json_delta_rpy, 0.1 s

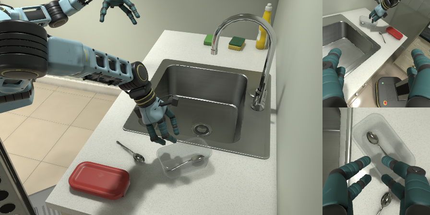R 437 -438 1010, 34 -32 -88, -68 -73 0, 17, tips 19 -17 131, 19 17 131, -19 17 131, -19 -17 131. L 496 55 1196, -18 -87 -46, -97 8 24, 112, tips 19 66 131, 19 -66 131, -19 -66 131, -19 66 131. Camera 118 -992 1626, 37 69 -62, 88 -47 -1

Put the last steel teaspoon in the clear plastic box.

{"right": {"position": {"x": -11.3, "y": 7.5, "z": -4.8}, "rotation": {"roll": -0.8, "pitch": -0.6, "yaw": -3.8}}}
